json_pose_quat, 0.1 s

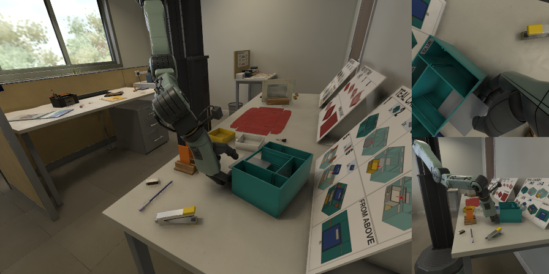R 367 541 844, -87 27 -41, 46 11 -88, 34, tips 19 47 148, 30 101 150, 8 99 150, -13 48 80. Base. Camera 820 756 1154, -75 -52 -41, -55 84 -7
{"arm": {"position": [0.367, 0.541, 0.844], "rotation": [0.473, -0.612, -0.576, 0.264], "gripper": 0.034, "thumb": [0.019, 0.047, 0.148], "index": [0.030, 0.101, 0.150], "middle": [0.008, 0.099, 0.150], "ring": [-0.013, 0.048, 0.080]}, "base": [0.000, 0.000, 0.000]}

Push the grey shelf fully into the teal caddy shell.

{"arm": {"position": [0.380, 0.522, 0.854], "rotation": [0.473, -0.612, -0.576, 0.265], "gripper": 0.027, "thumb": [0.019, 0.045, 0.149], "index": [0.031, 0.091, 0.150], "middle": [0.008, 0.089, 0.150], "ring": [-0.014, 0.048, 0.080]}}
